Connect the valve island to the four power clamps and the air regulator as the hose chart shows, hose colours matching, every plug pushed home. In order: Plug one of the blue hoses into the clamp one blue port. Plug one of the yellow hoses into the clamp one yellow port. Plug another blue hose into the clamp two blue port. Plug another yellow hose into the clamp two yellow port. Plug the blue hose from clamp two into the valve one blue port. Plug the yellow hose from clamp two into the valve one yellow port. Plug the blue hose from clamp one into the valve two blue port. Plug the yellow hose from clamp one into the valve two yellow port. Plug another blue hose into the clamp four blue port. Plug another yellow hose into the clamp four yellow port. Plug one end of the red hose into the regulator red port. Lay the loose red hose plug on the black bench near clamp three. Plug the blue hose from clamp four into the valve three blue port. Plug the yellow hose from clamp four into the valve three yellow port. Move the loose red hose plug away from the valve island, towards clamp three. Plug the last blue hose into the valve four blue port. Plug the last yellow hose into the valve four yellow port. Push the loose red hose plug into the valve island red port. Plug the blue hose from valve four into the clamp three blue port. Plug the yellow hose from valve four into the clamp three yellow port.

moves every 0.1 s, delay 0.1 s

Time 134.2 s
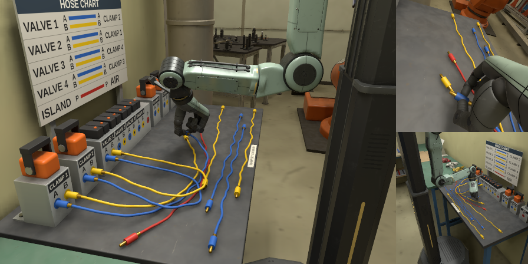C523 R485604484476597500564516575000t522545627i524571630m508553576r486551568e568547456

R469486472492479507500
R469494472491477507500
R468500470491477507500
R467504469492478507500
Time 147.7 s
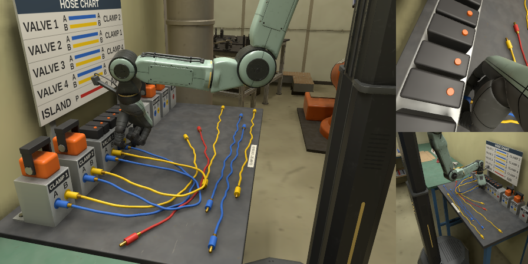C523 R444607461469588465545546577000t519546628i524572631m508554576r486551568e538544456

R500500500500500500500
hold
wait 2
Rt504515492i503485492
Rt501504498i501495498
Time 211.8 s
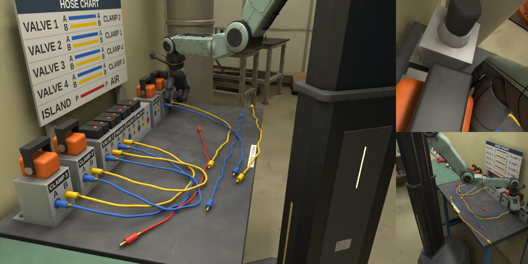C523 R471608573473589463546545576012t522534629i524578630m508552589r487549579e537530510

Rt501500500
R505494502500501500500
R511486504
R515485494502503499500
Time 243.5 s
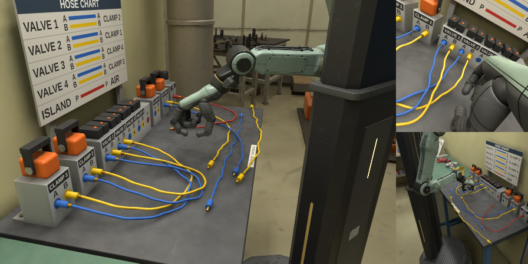C523 R496597456496598483402500522012t522535628i523578630m508552589r487548580e613537481

B500500561
B500500558
B500500554
B500500549
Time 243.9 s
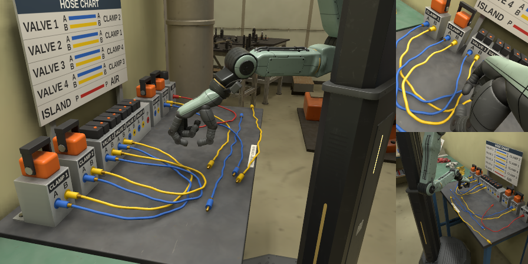C523 R497597442499598482400500506012t522535628i523578630m508552589r487548580e608537486

B500500541
B500500533
B500500526
B500500518
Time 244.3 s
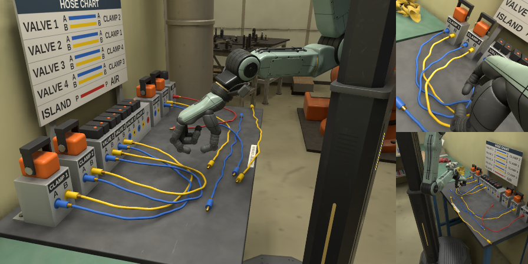C523 R499597433501598482400500495012t522535628i523578630m508552589r487548580e605537489

R499500501 B500500508
B495500501
R500500500 B483500499
B469500500
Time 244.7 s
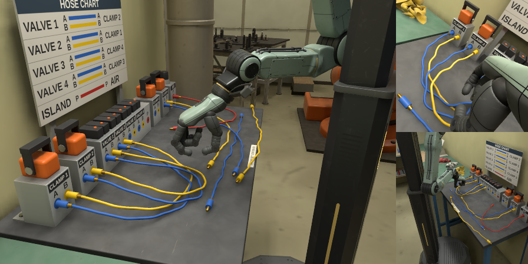C523 R501598431502598482400500494012t522535628i523578630m508552589r487548580e607537487

B459500500
B456500500
B460500500
B470500500
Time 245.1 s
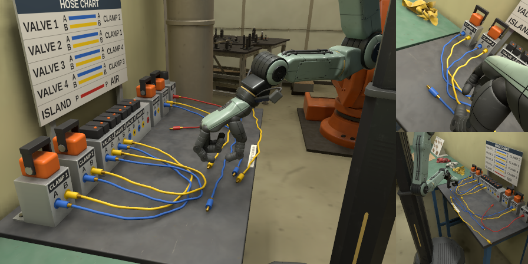C523 R519597418501598483400500494012t522535628i523578630m508552589r487548580e622537477

B484500500
B496500497
B500500490
B501500480
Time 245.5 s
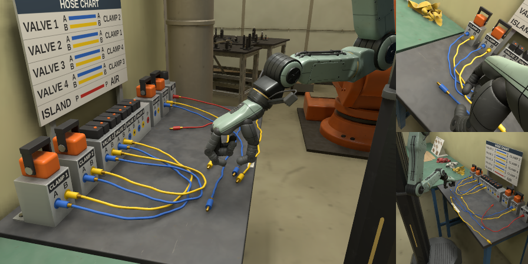C523 R520598419501598482400500495012t522535628i523578630m508552589r487548580e626537474

B500500470
B500500462
B500500455
R499500501 B500500448
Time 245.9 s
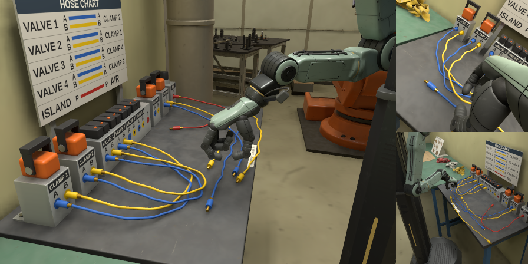C523 R518597430498598482400500508012t522535628i523578630m508552589r487548580e629537471

B500500443
R500500501 B500500440
B500500437
B500500437
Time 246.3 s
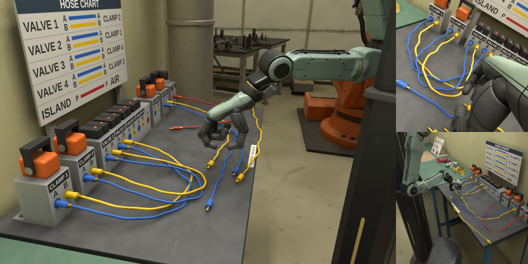C523 R517597446495598483404500527012t522535628i523578630m508552589r487548580e634537466

B500500438
B500500441
B500500445
B500500450
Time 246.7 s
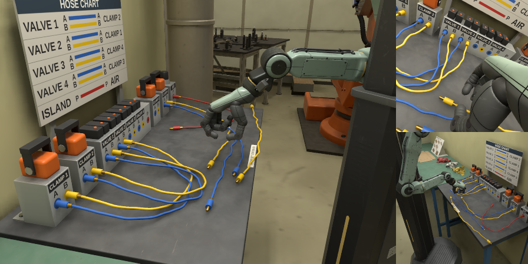C523 R518598460493598484409500542012t522535628i523578630m508552589r487548580e638537459

B500500457
B500500466
B500500474
R499500499 B500500483
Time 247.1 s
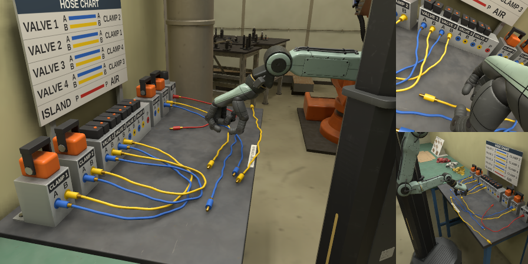C523 R521597469491598485415500552012t522535628i523578630m508552589r487548580e640537455

hold
hold
hold
R504504493500498500500 B500500500
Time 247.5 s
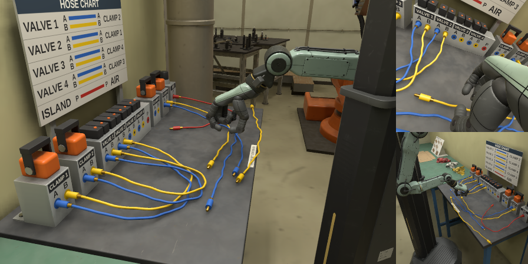C523 R521598470491598485415500553012t522535628i523578630m508552589r487548580e640537455

R508508486500495500500
R513509479500492500500
R516509475500490500500
R515514476500491500500
